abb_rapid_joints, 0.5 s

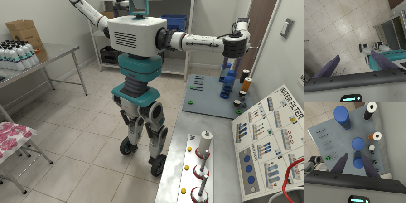R joints 63 101 -56 112 -83 92 20, 322 -504 190, 4 -1 -100, -14 -99 0, 60. L joints 22 126 21 128 -35 99 -138, 222 299 377, 0 0 -100, 0 -100 0, 128. Torso joints 385. Base. Camera -706 -679 633, 63 50 -59, 60 -80 -3
T_ROB_R: MoveAbsJ [62.5,101.5,-55.7,112.1,-83.2,92.5,20.5], vmax, fine, tool0;
T_ROB_R: g_MoveTo 59.7;
T_ROB_L: MoveAbsJ [22.1,125.9,21.2,127.5,-34.8,99.2,-137.8], vmax, fine, tool0;
T_ROB_L: g_MoveTo 128.0;
Set_torso [385.0];
Set_base [0.0,0.0,0.0];

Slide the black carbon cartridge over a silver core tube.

T_ROB_R: MoveAbsJ [62.6,102.0,-55.8,112.4,-83.1,92.0,20.3], vmax, fine, tool0;
T_ROB_L: MoveAbsJ [21.7,126.2,21.4,127.4,-34.7,99.0,-137.9], vmax, fine, tool0;
Set_base [0.0,0.0,4.1];
